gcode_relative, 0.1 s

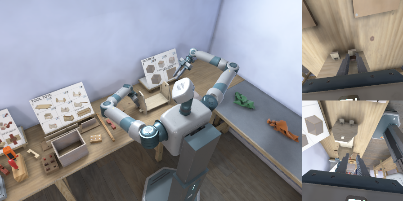R 552 -373 1182, 4 64 -77, -100 5 -1, 30. L 675 -45 912, -1 -35 -94, 100 -4 1, 25. Base. Camera -495 649 2342, 57 -41 -71, -57 -82 3

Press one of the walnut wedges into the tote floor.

T2 G91 G1 X0.2 Y0.0 Z2.9 A0.0 B0.0 C0.0 S0.0
